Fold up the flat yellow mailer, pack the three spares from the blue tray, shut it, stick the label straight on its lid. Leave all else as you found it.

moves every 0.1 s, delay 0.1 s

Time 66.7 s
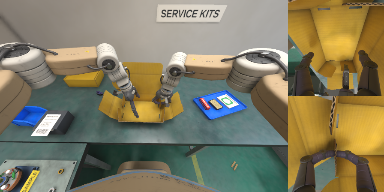C549 R526626341492599514400492500000t500491629i500506628e573539302 L491610330531595500501500600126t500574647i500428647e425533301 E500548

L486473487506498501500
L478484482509496501500
L471494478512495502500
L467499477513495502500e465498490
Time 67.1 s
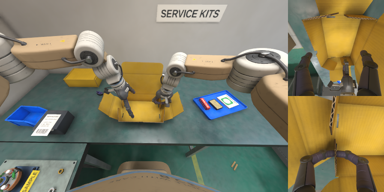C549 R526626341492599514400492500000t500491629i500506628e573539302 L484603325529595511496489599126t500575646i500426646e416529299 E500548

L467500478513495502500t500499500e468495489
L471501480512495502500
L475501483510496502500e484494492
L486500490505498501500
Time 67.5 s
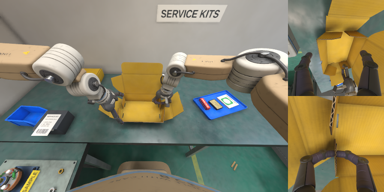C549 R526626341492599514400492500000t500491629i500506628e573539302 L471604317525591532489470595126t500574646i500426646e403527295 E500548

hold
hold
hold
hold
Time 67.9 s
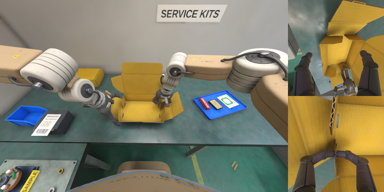C549 R526626341492599514400492500000t500491629i500506628e573539302 L468604316525591534488468594126t500574646i500426646e401526293 E500548

hold
L502499499
hold
hold
Rt500511491i500485492
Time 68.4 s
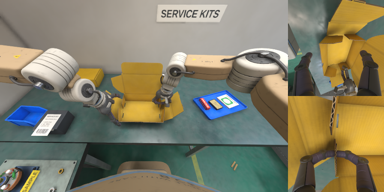C549 R526626341492599514400492500000t500491629i500506628e573539302 L468604316524591534489468594126t500574646i500426646e401526294 E500548

hold
hold
L501519501
L501536503501502500500
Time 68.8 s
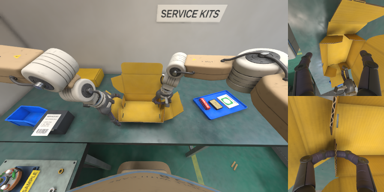C549 R526626341492599514400492500000t500491629i500506629e573539302 L468606316525591534489468594126t500574646i500426646e401528294 E500548

L500534504
L499518505
L501508511
L502503517
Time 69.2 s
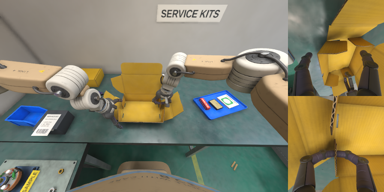C549 R526626341492599514400492500000t500491629i500506629e573539302 L468617319525591534490467594126t500574646i500426646e401537295 E500548

L502501520
L501502519500500500500
L501504512499500500500
L501506505498500500500
